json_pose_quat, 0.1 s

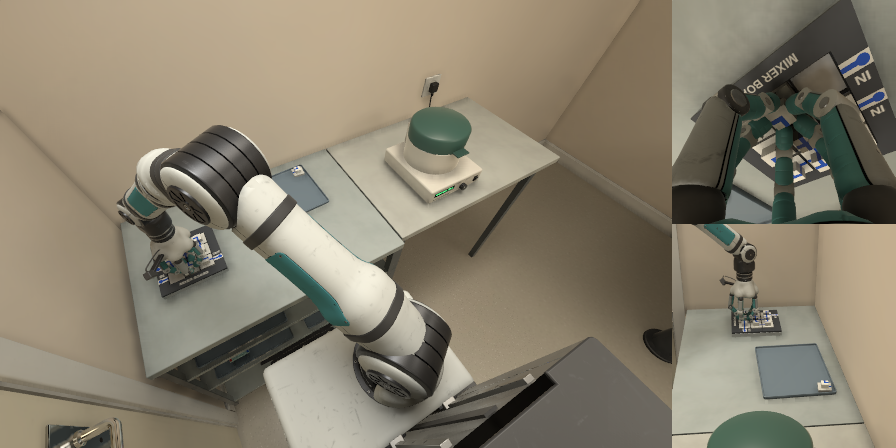R 574 319 43, -2 0 -100, 100 1 -2, 21, tips 0 -20 147, 16 -6 147, 10 14 147, -10 14 146, -18 -7 146. Base. Camera 7 153 790, 52 -29 -80, -49 -87 0
{"arm": {"position": [0.574, 0.319, 0.043], "rotation": [0.009, -0.704, -0.710, 0.009], "gripper": 0.021, "thumb": [0.000, -0.020, 0.147], "index": [0.016, -0.006, 0.147], "middle": [0.010, 0.014, 0.147], "ring": [-0.010, 0.014, 0.146], "little": [-0.018, -0.007, 0.146]}, "base": [0.000, 0.000, 0.000]}

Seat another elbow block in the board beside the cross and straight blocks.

{"arm": {"position": [0.573, 0.319, 0.040], "gripper": 0.024, "thumb": [0.000, -0.021, 0.146], "index": [0.017, -0.006, 0.146], "middle": [0.011, 0.016, 0.147], "ring": [-0.011, 0.016, 0.146], "little": [-0.019, -0.006, 0.146]}}
